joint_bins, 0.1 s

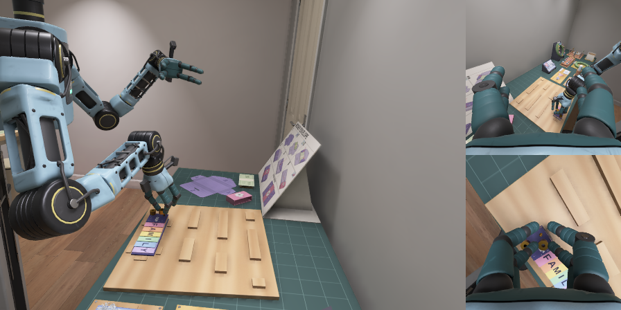R joints 0 33 -40 128 18 -85 111, 355 -102 71, 30 17 -94, 51 -86 0, 11, tips 19 -13 131, 19 14 131, -19 15 131, -19 -15 131. L joints 31 23 -2 114 -80 83 -121, 452 77 453, 10 -98 -16, -99 -11 8, 112, tips 19 66 131, 19 -66 131, -19 -66 131, -19 66 131. Torso joints 784. Base. Camera 152 -887 481, 45 84 -29, 89 -45 7

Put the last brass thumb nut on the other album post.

129 129 127 128 129 128 129 24 128 128 128 128 128 128 128 128 128 128 129 128 128 128 128 128 128 128 128 255 128 128 128 128 128 128 128 128 128 128 128 128 128 128 128 128
